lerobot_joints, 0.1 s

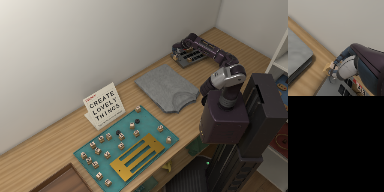R joints 114 127 -100 95 66 -65 17, 200 -648 93, 0 1 -100, 68 -74 -1, 6, tips 13 26 104, 13 52 105, 5 37 55, -8 35 49, -18 35 44. Torso joints 593. Base. Camera 384 696 1246, 1 -65 -76, -100 -3 1
{"j1.pos": 114.3, "j2.pos": 127.2, "j3.pos": -100.4, "j4.pos": 95.5, "j5.pos": 66.1, "j6.pos": -65.2, "j7.pos": 17.0, "grip.pos": 8, "thumb_x.pos": 12.7, "thumb_y.pos": 25.7, "thumb_z.pos": 104.4, "index_x.pos": 12.9, "index_y.pos": 52.0, "index_z.pos": 105.4, "middle_x.pos": 5.4, "middle_y.pos": 37.2, "middle_z.pos": 54.7, "ring_x.pos": -8.5, "ring_y.pos": 35.0, "ring_z.pos": 48.5, "little_x.pos": -18.4, "little_y.pos": 35.0, "little_z.pos": 44.0, "t1.pos": 593.5, "forward.pos": 0.0, "left.pos": 0.0, "turn_left.pos": 0.0}

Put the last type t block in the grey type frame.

{"j1.pos": 114.4, "j2.pos": 124.6, "j3.pos": -98.3, "j4.pos": 78.8, "j5.pos": 69.8, "j6.pos": -62.4, "j7.pos": 7.0, "grip.pos": 0, "thumb_x.pos": 13.6, "thumb_y.pos": 33.8, "thumb_z.pos": 102.5, "index_x.pos": 13.9, "index_y.pos": 44.1, "index_z.pos": 103.1, "middle_x.pos": 5.3, "middle_y.pos": 37.1, "middle_z.pos": 55.3, "ring_x.pos": -8.8, "ring_y.pos": 34.4, "ring_z.pos": 49.3, "little_x.pos": -18.1, "little_y.pos": 35.0, "little_z.pos": 43.8, "t1.pos": 592.8, "forward.pos": 0.0, "left.pos": 0.0, "turn_left.pos": 0.0}
